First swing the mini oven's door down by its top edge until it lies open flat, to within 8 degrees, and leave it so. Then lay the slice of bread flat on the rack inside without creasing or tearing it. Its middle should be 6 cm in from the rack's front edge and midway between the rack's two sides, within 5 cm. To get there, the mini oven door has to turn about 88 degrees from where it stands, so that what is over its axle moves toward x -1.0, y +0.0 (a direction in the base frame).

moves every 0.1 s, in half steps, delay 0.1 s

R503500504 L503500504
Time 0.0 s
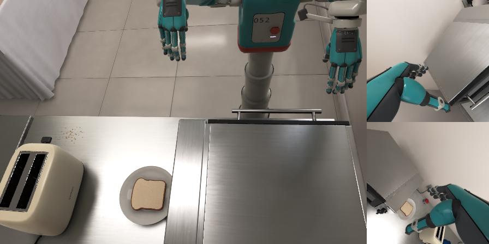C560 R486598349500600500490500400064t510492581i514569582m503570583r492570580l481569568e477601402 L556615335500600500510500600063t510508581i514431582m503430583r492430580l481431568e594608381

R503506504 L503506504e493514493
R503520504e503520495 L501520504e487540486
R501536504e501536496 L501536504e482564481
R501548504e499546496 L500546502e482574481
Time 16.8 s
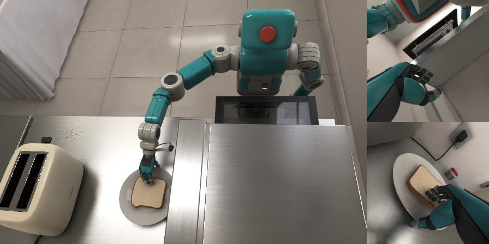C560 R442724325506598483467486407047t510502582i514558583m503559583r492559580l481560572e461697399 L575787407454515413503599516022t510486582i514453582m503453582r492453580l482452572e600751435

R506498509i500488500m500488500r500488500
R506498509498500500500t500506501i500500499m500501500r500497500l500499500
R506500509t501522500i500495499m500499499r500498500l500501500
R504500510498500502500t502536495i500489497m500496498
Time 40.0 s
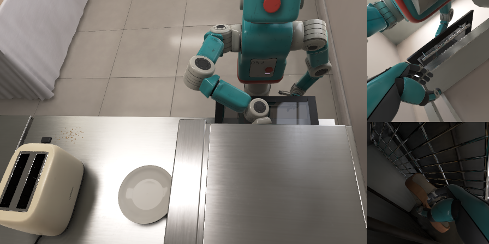C560 R533682315512465407520593468013t512522583i514540583m503548583r492540580l482541572e487661384 L575764407454515413502599516022t510486582i514453582m503453582r492453580l482452572e601729435

hold
hold
hold
Rt499493500i500508500m500508500r500507500l500508500
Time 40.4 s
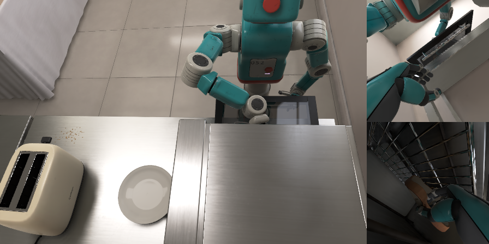C560 R532683317513470406518594472013t512522583i514540583m503548583r492540580l482541572e486660385 L575764407454515413502599516022t510486582i514453582m503453582r492453580l482452572e601729435

Rt499489500i500510501m500513501r500511501l502510501
Ri500516501m500516501r500515502l502514499
Ri500516501m500516500r500515501l501514498
Ri501516499m500516498r499515500l498513497
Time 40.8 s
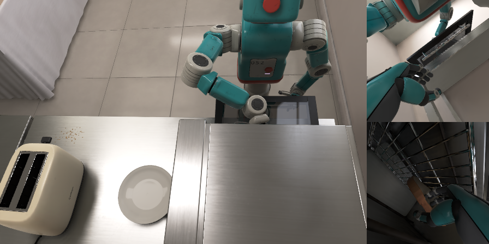C560 R532683317513470406518594472035t511512583i514553584m503562584r492553582l483553572e486660385 L575764407454515413502599516022t510486582i514453582m503453582r492453580l482452572e601729435

Ri501516497m500516496r499516498l497512496
Ri502514496m500516495r499515497l496512495
Ri501513495m500514494r499515495l496511494
Ri501511494m500511495r499515493l496511493
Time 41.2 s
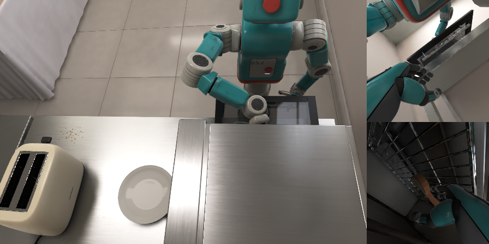C560 R532683317513470406518594472056t511511583i515572581m502581580r491572580l480568567e486660385 L575764407454515413502599516022t510486582i514453582m503453582r492453580l482452572e601729435

Ri501510494m500508496r499514492l497508493
Ri501510493m500505498r499510494
Ri501509494m500504498r499507496
Rm500503499
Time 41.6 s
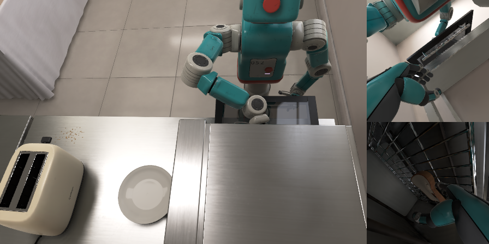C560 R532683317513470406518594472064t511511583i516585573m502591575r490587571l477577561e486660385 L575764407454515413502599516022t510486582i514453582m503453582r492453580l482452572e601729435

hold
Rm501502499
R499498506m501502498
R496498515m501503497
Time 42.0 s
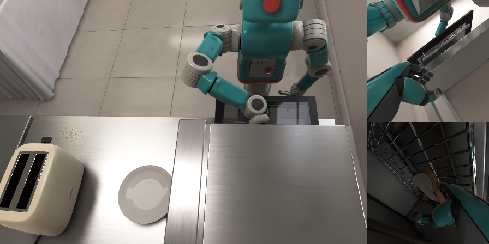C560 R532683317513470406518594472064t511510583i516589570m502593575r489590570l477577561e486660385 L575764407454515413502599516022t510486582i514453582m503453582r492453580l482452572e601729435

R494498523m501504496
R493498530m501504496l500501499
R493498532m500505496
R494498534m500504496e488492510
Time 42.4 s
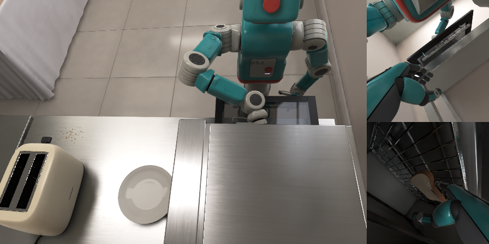C560 R531683322513469406518594472064t511510583i516589570m503594573r489590570l477578560e483660386 L575764407454515413502599516022t510486582i514453582m503453582r492453580l482452572e601729435

R495498529m499504497e491492508
R497500517m499503497e495494505
R499500506m499502499
Rm500501499
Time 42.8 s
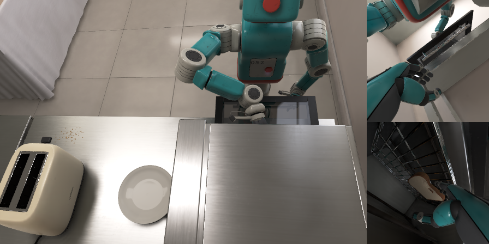C560 R530683326513470406518594472064t511510583i516589570m502595573r489590570l477578560e482658388 L575764407454515413502599516022t510486582i514453582m503453582r492453580l482452572e601729435

Rm500501500
Rt501510500i499495504m500496503r501497502
Rm500491506
hold
hold
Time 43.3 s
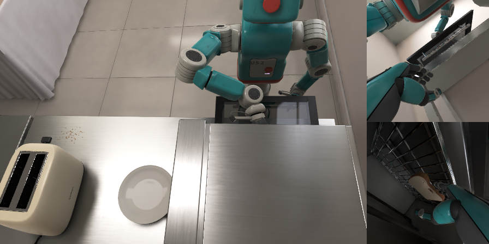C560 R531683326513470406518594472059t512518583i516585574m502589578r490588572l477578560e482658388 L575764407454515413502599516022t510486582i514453582m503453582r492453580l482452572e601729435

hold
hold
hold
hold
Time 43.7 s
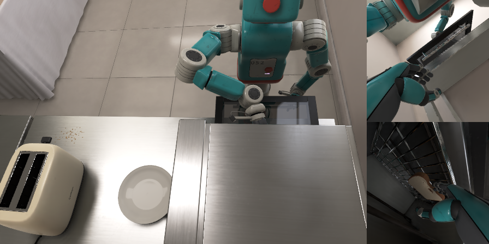C560 R531683326513470406518594472055t512520583i516584574m502586579r490587572l477578560e482658388 L575764407454515413502599516022t510486582i514453582m503453582r492453580l482452572e601729435

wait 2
R500490502
R499482496
R503484479
R508492462
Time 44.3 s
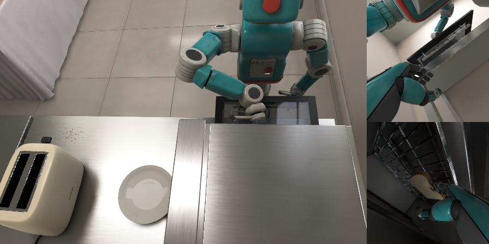C560 R531681324513470406518594472055t512520583i516584574m502586579r490587572l477578560e483657388 L575764407454515413502599516022t510486582i514453582m503453582r492453580l482452572e601729435

R509498458
R506502464
R503510481
R500514498
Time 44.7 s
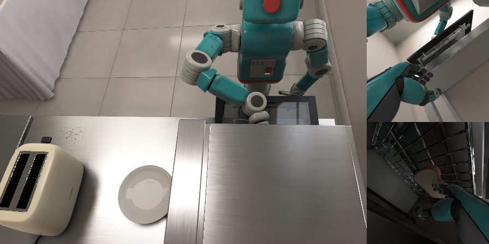C560 R532681317513470406518594472055t512520583i516584574m502586579r490587572l477578560e486659385 L575764407454515413502599516022t510486582i514453582m503453582r492453580l482452572e601729435

R498510511
R497502517
R494500523e493494505
R495498527e489492508
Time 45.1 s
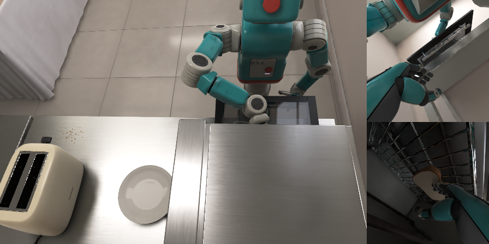C560 R532683317513470406518594472054t512520583i515584575m502585580r490587573l477578560e486660385 L575764407454515413502599516022t510486582i514453582m503453582r492453580l482452572e601729435

R495498529e489494508
R495500529
R495500527
R494498525
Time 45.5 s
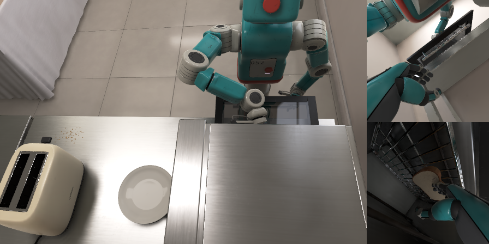C560 R531683323513470406518594472054t512520583i515584575m502585580r490587573l477578560e483659387 L575764407454515412502599516022t510486582i514453582m503453582r492453580l482452572e601729435

hold
hold
R499500504
hold
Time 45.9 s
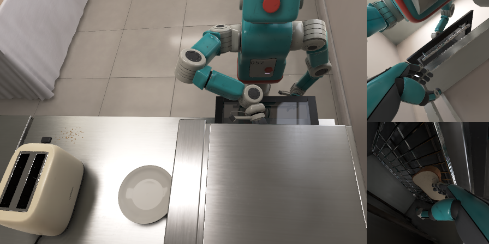C560 R530682326513470406518594472054t512520583i515584574m502585580r490587573l477578560e481659388 L575764407454515413502599516022t510486582i514453582m503453582r492453580l482452572e601729435

hold
R500490502
R501482504
R502484522
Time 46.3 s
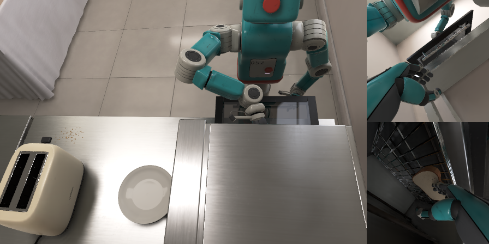C560 R530682326513470406518594472055t512520583i515584574m502585580r490587572l477578560e481658388 L575764407454515413502599516022t510486582i514453582m503453582r492453580l482452572e601729435

R504490544
R507494564e494484511
R508494572e496484511
R508496570e497486509
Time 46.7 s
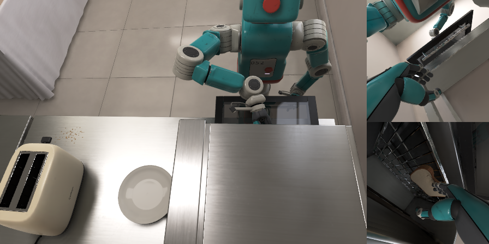C560 R531680333513470406518594472055t512520583i516584574m502585580r490587572l477578560e480656390 L575764407454515413502599516022t510486582i514453582m503453582r492453580l482452572e601729435

R507498562e501490506
R507500552e505490503
R505500542
R502498526
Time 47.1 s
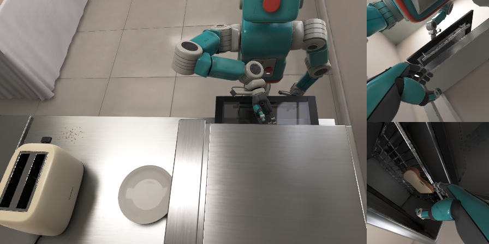C560 R533679347513470406518594472055t512520583i516584574m502585580r490587572l477578560e480653392 L575764407454515412502599516022t510486582i514453582m503453582r492453580l482452572e601729435

hold
hold
hold
hold
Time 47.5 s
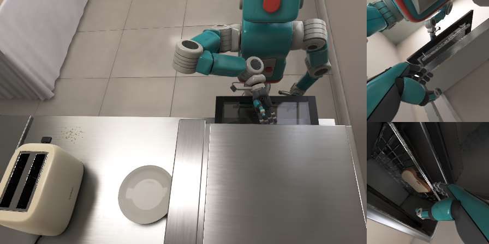C560 R533679349513470406518594472055t512520583i516584574m502585580r490587572l477578560e480652392 L575764407454515413502599516022t510486582i514453582m503453582r492453580l482452572e601729435

hold
hold
hold
hold
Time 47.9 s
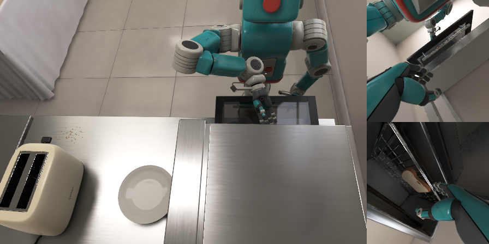C560 R533679349513470406518594472055t512520583i516584574m502585580r490587572l477578560e480652392 L575764407454515413502599516022t510486582i514453582m503453582r492453580l482452572e601729435

hold
hold
hold
hold
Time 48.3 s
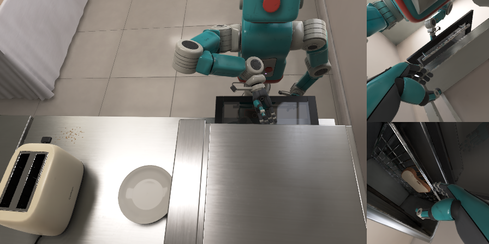C560 R533679349513470406518594472055t512520583i516584574m502585580r490587572l477578560e480652392 L575764407454515413502599516022t510486582i514453582m503453582r492453580l482452572e601729435

done
